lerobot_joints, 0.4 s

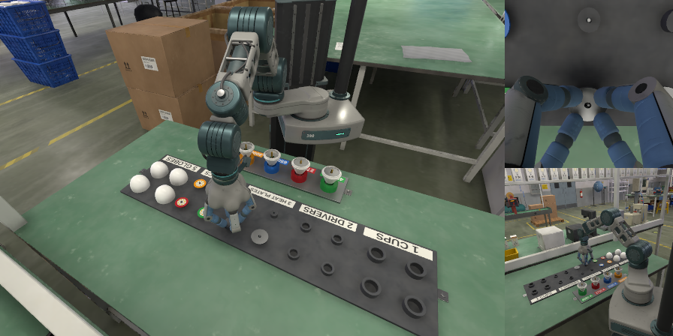R joints 80 -61 40 86 0 53 -32, 514 -311 34, 0 0 -100, 97 23 0, 24, tips 0 -23 156, 21 0 156, 0 21 156, -22 0 156. Torso joints 537. Base. Camera 926 -264 575, -75 3 -66, 7 100 -3
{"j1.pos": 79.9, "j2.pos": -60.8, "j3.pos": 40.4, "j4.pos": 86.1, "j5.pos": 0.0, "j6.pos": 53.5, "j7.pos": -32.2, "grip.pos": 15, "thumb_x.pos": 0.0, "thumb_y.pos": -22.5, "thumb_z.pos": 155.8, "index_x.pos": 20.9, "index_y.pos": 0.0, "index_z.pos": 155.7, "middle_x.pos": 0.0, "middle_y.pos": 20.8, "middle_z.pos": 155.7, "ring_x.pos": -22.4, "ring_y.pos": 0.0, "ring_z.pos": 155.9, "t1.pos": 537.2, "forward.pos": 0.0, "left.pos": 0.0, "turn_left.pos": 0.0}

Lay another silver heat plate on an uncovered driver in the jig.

{"j1.pos": 80.8, "j2.pos": -62.1, "j3.pos": 35.0, "j4.pos": 88.7, "j5.pos": 0.0, "j6.pos": 56.3, "j7.pos": -31.7, "grip.pos": 6, "thumb_x.pos": 0.0, "thumb_y.pos": -16.5, "thumb_z.pos": 153.1, "index_x.pos": 9.8, "index_y.pos": 0.0, "index_z.pos": 150.1, "middle_x.pos": 0.0, "middle_y.pos": 9.8, "middle_z.pos": 150.0, "ring_x.pos": -11.4, "ring_y.pos": 0.0, "ring_z.pos": 151.0, "t1.pos": 537.4, "forward.pos": 0.0, "left.pos": 0.0, "turn_left.pos": 0.0}
